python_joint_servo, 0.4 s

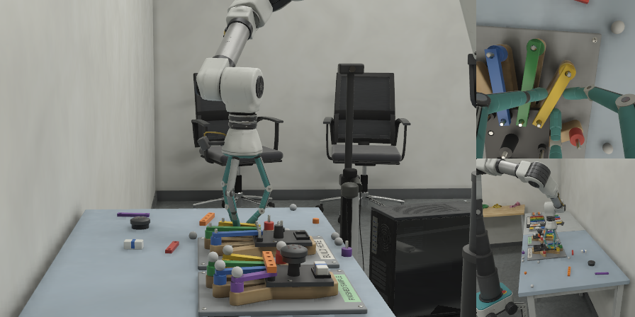R joints 64 73 -103 99 -108 54 4, 369 -392 61, 1 -1 -100, -88 -48 0, 24, tips 0 -19 199, 15 9 199, -16 9 199. Torso joints 532. Base. Camera 1352 867 458, -60 -78 -16, -79 61 0
arm.servo_j([1.117, 1.274, -1.805, 1.723, -1.877, 0.940, 0.069])
arm.gripper.move(0.024)
arm.move_thumb(0.000, -0.019, 0.199)
arm.move_index(0.015, 0.009, 0.199)
arm.move_middle(-0.016, 0.009, 0.199)
torso.move(0.532)
base.move(0.000, 0.000, 0.000)

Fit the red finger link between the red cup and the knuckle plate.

arm.servo_j([1.127, 1.285, -1.800, 1.737, -1.874, 0.954, 0.067])
arm.gripper.move(0.033)
arm.move_thumb(0.000, -0.023, 0.199)
arm.move_index(0.019, 0.011, 0.199)
arm.move_middle(-0.019, 0.011, 0.200)
